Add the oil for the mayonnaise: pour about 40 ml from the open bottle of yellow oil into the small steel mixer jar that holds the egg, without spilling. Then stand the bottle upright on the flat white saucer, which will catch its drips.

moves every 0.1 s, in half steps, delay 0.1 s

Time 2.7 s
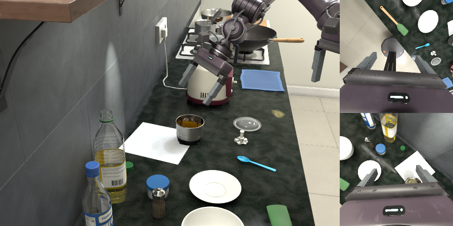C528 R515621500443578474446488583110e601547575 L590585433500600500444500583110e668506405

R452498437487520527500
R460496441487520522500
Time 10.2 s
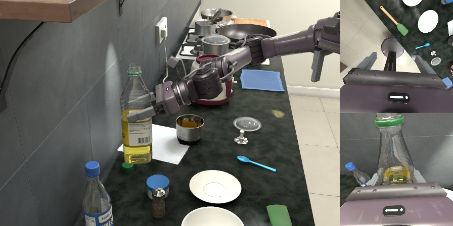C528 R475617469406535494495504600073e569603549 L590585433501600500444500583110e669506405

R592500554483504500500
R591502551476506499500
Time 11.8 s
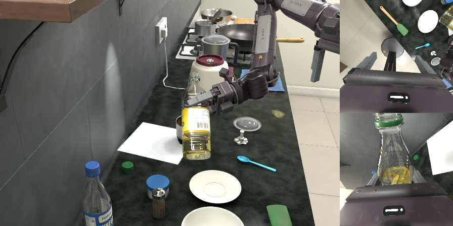C528 R513632495407525474508585552073e584561571 L590585433501600500444500583110e668506405

R505542509464500501500
R505538507468500502500
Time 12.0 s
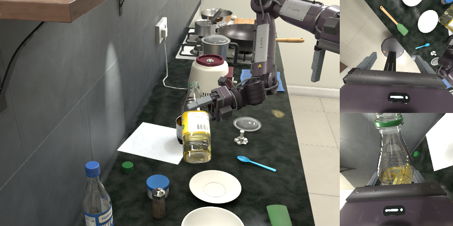C528 R513637497407521470508591540073e584568572 L590585433500600500444500583110e668506404

R504534505472500500500
R504532505476500499500
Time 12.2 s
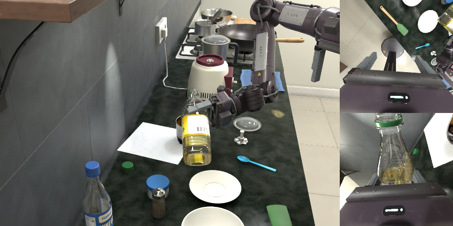C528 R513642497407517468508595529073e584576572 L590585433500600500444500583110e668506404

R504528505478500500500
R503520503483500500500
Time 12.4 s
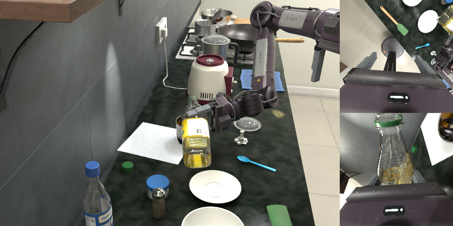C528 R514646498407515467508597521073e585581573 L590585433500600500444500583110e668506404

R503514503487500501500
R503510501491500499500
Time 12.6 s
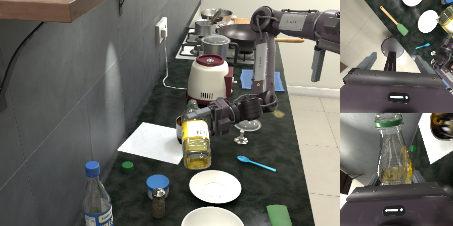C528 R513648498407513466508598516073e586585573 L590585433500600500444500583110e668506404

R504504500494500500500
hold
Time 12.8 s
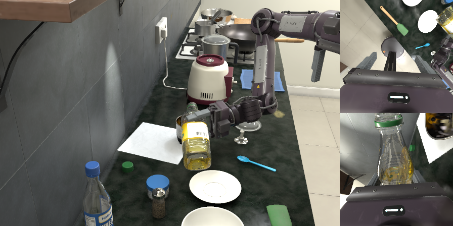C528 R513650499407513466509599513073e586586573 L590585433500600500444500583110e668506404

R504498499496500500500
hold
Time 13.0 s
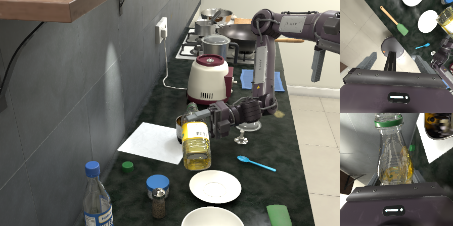C528 R514650499407512465509599513073e586587573 L590585433500600500444500583110e668506404

hold
hold
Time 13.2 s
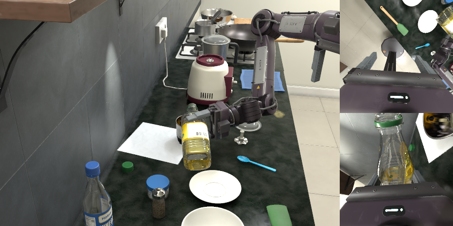C528 R513650499407513465509599512073e586587573 L590585433500600500444500583110e668506404

hold
hold
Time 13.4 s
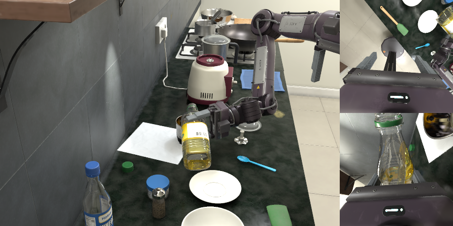C528 R513650499407513465509599512073e586587573 L590585433500600500444500583110e668506404

hold
hold
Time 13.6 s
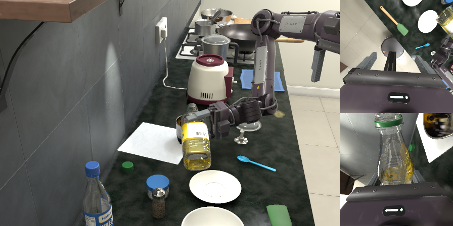C528 R513650499407513465509599512073e586587573 L590585433500600500444500583110e668506404

hold
hold
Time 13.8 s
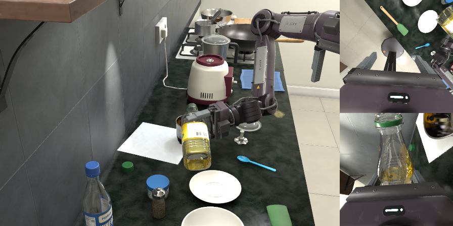C528 R513650499407513465509599512073e586587573 L590585433500600500444500583110e668506404

hold
hold
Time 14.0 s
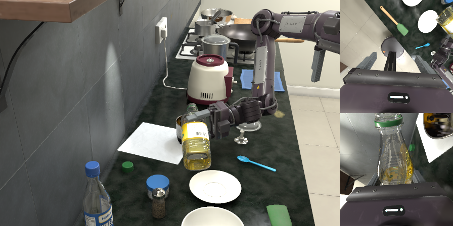C528 R513650499407513465509599512073e586587573 L590585433500600500444500583110e668506404

hold
hold
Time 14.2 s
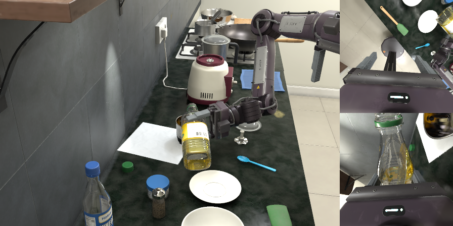C528 R513650499407513465509599512073e586587573 L590585433500600500444500583110e668506404

hold
hold
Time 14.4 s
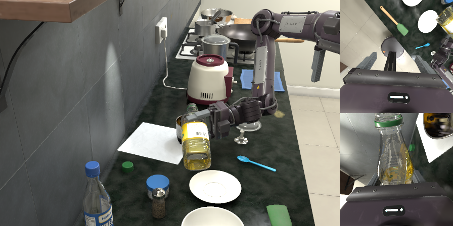C528 R513650499407513465509599512073e586587573 L590585433500600500444500583110e668506404

hold
hold
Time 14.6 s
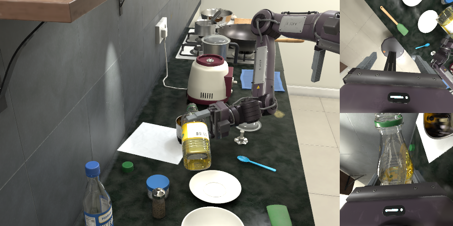C528 R513650499407513465509599512073e586587573 L590585433500600500444500583110e668506404

hold
R504498500496500501500
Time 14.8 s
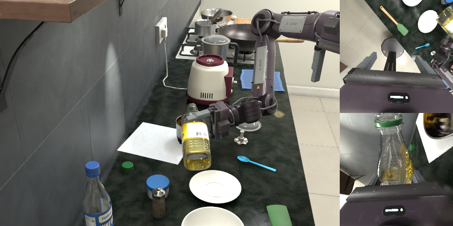C528 R513650499407513465509599512073e586587573 L590585433500600500444500583110e668506404

R504502500492500501500
R504504499492500501500
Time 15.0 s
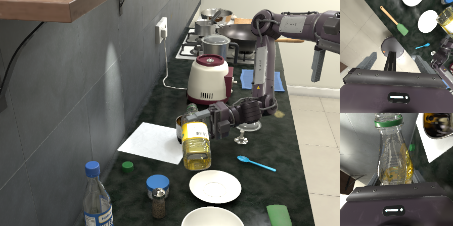C528 R514650499407512465509599510073e586588573 L590585433500600500444500583110e668506404

R502504499492502501500
R503502501492500501500
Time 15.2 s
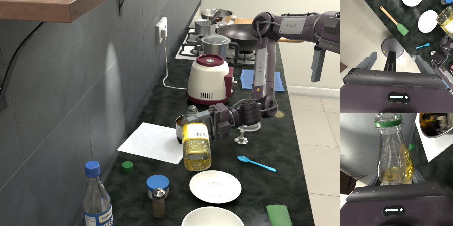C528 R513651499407510465509599507073e587590573 L590585433500600500444500583110e668506404

R504502499494500500500
R504502500494500500500
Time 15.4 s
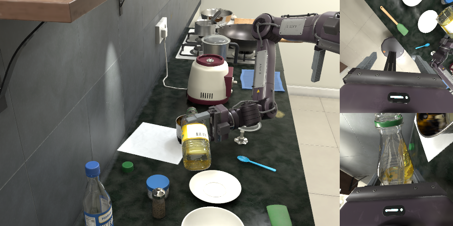C528 R513652499407510465508600505073e587591573 L590585433500600500444500583110e668506404

R504500500494500500500
R504498500494500500500
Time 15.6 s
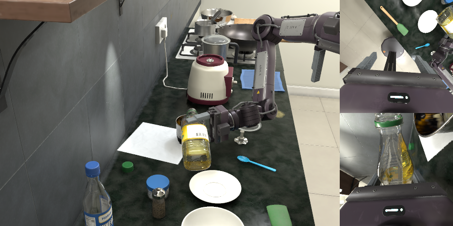C528 R513653499407509465509600503073e588592573 L590585433500600500444500583110e668506404

R504494499494500500500
R504492499
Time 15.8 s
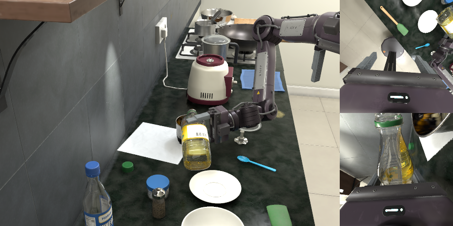C528 R513653499407509465509600501073e588592572 L590585433500600500444500583110e668506404

R504492499496500501500
R504492499496500500500
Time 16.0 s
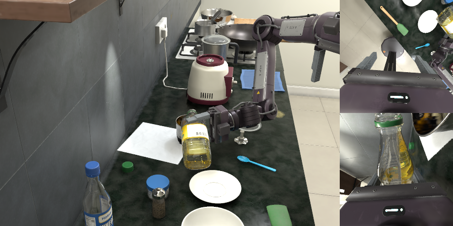C528 R513652499407508464509600501073e588592573 L590585433500600500444500583110e668506404

R503492501496500500500
R503492501496500501500
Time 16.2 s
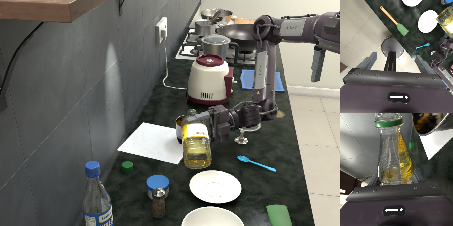C528 R513652499407508464509600499073e588592573 L590585433500600500444500583110e668506404

hold
hold
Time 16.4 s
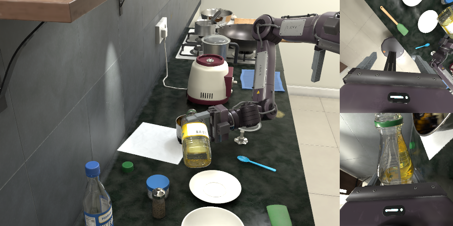C528 R513651499407508464509600498073e587592573 L590585433500600500444500583110e668506404

hold
hold
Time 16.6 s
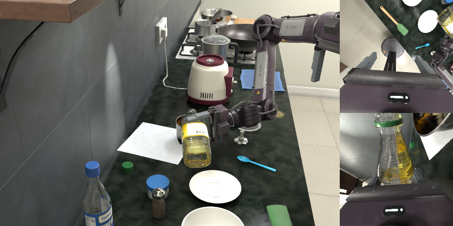C528 R513652499407508464509600498073e588592573 L590585433500600500444500583110e668506404

hold
hold
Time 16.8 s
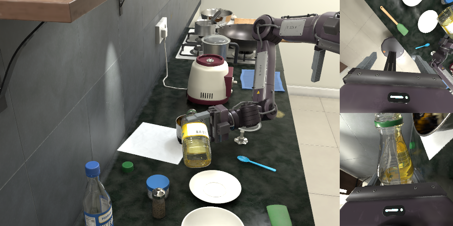C528 R513652499407508464509600498073e588592573 L590585433500600500444500583110e668506404

hold
hold
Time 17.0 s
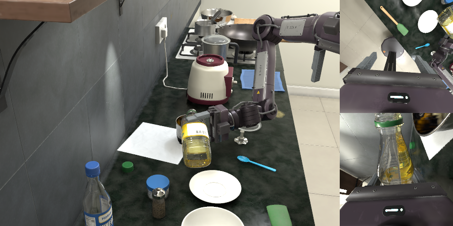C528 R513652499407508464509600498073e588592573 L590585433500600500444500583110e668506404

hold
hold
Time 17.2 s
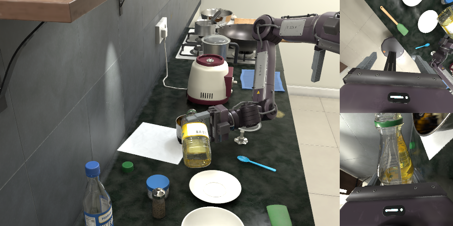C528 R513652499407508464509600498073e588592573 L590585433500600500444500583110e668506404

hold
hold
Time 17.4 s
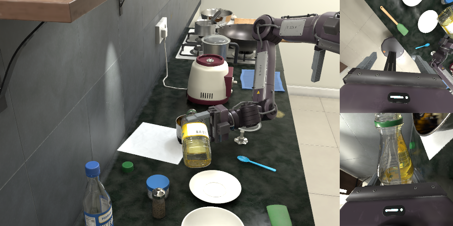C528 R513651499407508464509600498073e588592573 L590585433500600500444500583110e668506404

hold
hold
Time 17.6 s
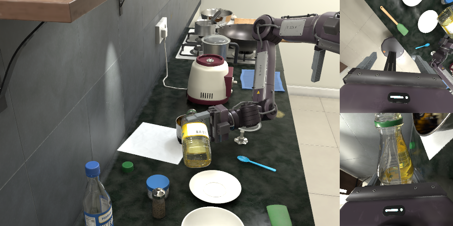C528 R513651499407508464509600498073e588592573 L590585433500600500444500583110e668506404

hold
hold
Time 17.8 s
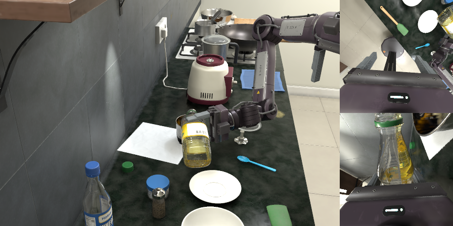C528 R513651499407508464509600498073e588592573 L590585433500600500444500583110e668506404

hold
hold
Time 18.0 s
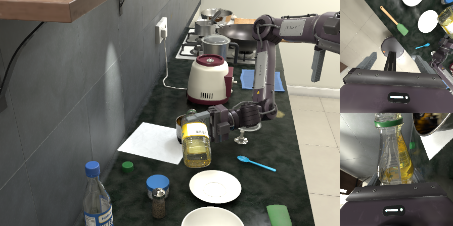C528 R513651499407508464509600498073e588592573 L590585433500600500444500583110e668506404

hold
hold
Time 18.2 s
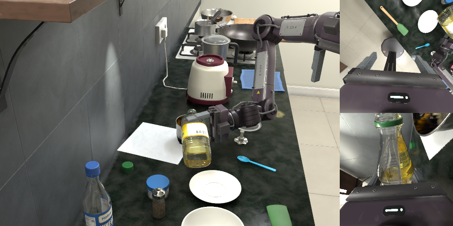C528 R513651499407508464509600498073e588592573 L590585433500600500444500583110e668506404

hold
hold
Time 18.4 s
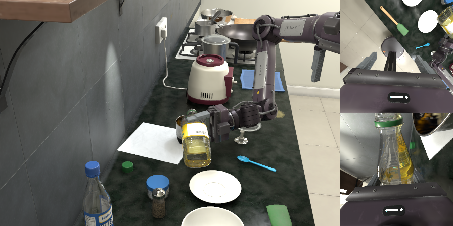C528 R513651499407508464509600498073e588592573 L590585433500600500444500583110e668506404

hold
hold
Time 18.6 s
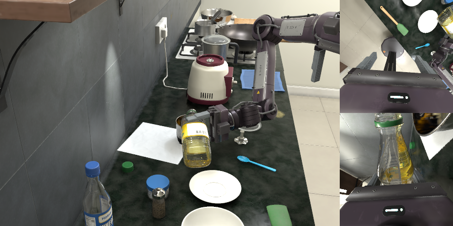C528 R513651499407508464509600498073e588592573 L590585433500600500444500583110e668506404

hold
hold
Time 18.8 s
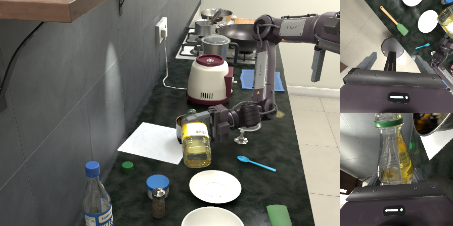C528 R513651499407508464509600498073e588592573 L590585433500600500444500583110e668506404

hold
hold
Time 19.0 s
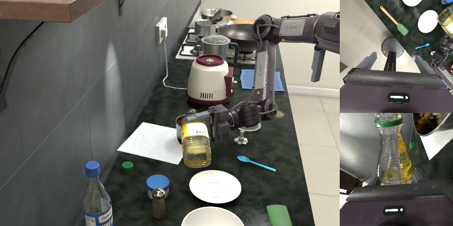C528 R513651499407508464509600498073e588592573 L590585433500600500444500583110e668506404

hold
hold
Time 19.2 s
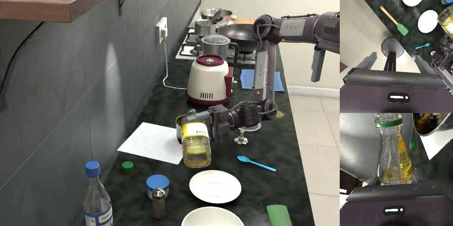C528 R513651499407508464509600498073e588592573 L590585433500600500444500583110e668506404

hold
hold
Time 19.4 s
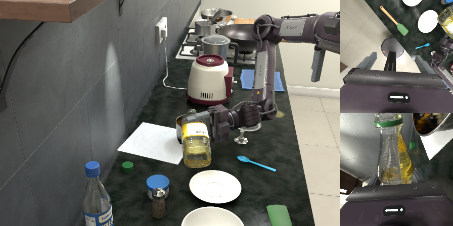C528 R513651499407508464509600498073e588592573 L590585433500600500444500583110e668506404

hold
hold
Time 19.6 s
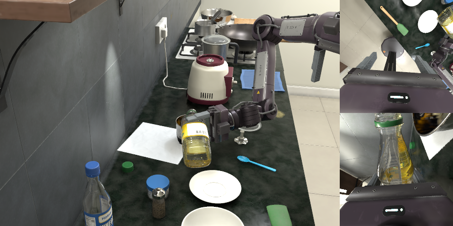C528 R513651499407508464509600498073e588592573 L590585433500600500444500583110e668506404

hold
hold
